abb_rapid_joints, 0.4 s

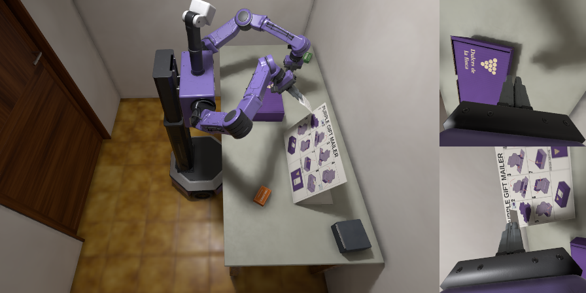R joints 147 42 67 118 -65 -112 25, 513 -199 336, 74 -37 -57, -61 2 -80, 0. L joints 124 19 55 71 -14 -107 -20, 559 126 164, -12 1 -99, 99 -5 -12, 7. Torso joints 618. Base. Camera 122 -993 1193, 2 53 -85, 100 -5 -1
T_ROB_R: MoveAbsJ [146.6,42.5,67.1,118.1,-65.2,-112.3,24.6], vmax, fine, tool0;
T_ROB_R: g_MoveTo 0.2;
T_ROB_L: MoveAbsJ [124.2,19.2,55.3,71.4,-14.2,-106.7,-20.1], vmax, fine, tool0;
T_ROB_L: g_MoveTo 6.7;
Set_torso [618.0];
Set_base [0.0,0.0,0.0];

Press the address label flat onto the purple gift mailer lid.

T_ROB_R: MoveAbsJ [142.0,34.3,61.6,127.1,-69.6,-109.6,42.8], vmax, fine, tool0;
T_ROB_R: g_MoveTo 0.0;
T_ROB_L: MoveAbsJ [124.2,19.2,55.3,71.3,-14.1,-106.8,-20.1], vmax, fine, tool0;
T_ROB_L: g_MoveTo 8.3;
